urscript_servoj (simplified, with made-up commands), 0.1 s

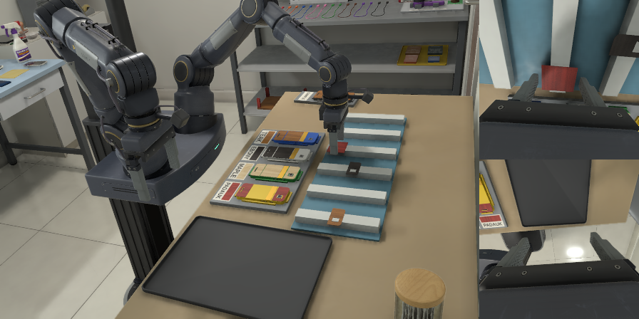R joints 8 2 -23 90 -17 78 -29, 340 -466 228, 0 0 -100, 1 -100 0, 110. L joints -17 57 0 67 -22 64 28, 579 56 40, 0 0 -100, 1 -100 0, 73. Torso joints 483. Base. Camera 866 -1118 712, -40 77 -50, 91 38 -14
right: servoj([0.1357, 0.0275, -0.4012, 1.5747, -0.2932, 1.3618, -0.5086])
right: rq_move(0)
left: servoj([-0.2951, 0.9874, 0.0061, 1.1742, -0.3803, 1.1171, 0.4960])
left: rq_move(85)
set_torso([0.483])
set_base([0.000, 0.000, 0.0000])

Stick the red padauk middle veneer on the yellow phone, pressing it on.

left: servoj([-0.2939, 0.9897, 0.0019, 1.1863, -0.3827, 1.0960, 0.5055])
set_base([0.000, 0.000, 0.0003])
